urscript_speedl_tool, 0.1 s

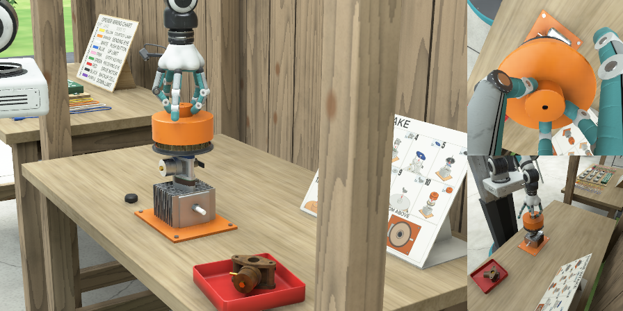R -120 369 1684, 0 100 0, 98 0 21, 42, tips 0 -28 146, 90 -29 145, 17 24 146, -17 24 146, -90 -29 145. Base. Camera 1395, 0 28 96, 100 0 0

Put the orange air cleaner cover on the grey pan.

speedl(in_tool([0.000, 0.001, 0.024, 0.00, 0.00, 0.00]), a=5)
rq_move(210)
set_thumb([0.000, 0.000, 0.000])
set_index([0.000, 0.000, 0.000])
set_middle([0.000, 0.000, 0.000])
set_ring([0.000, 0.000, 0.000])
set_little([0.000, 0.000, 0.000])
set_base([0.000, 0.000, 0.00])
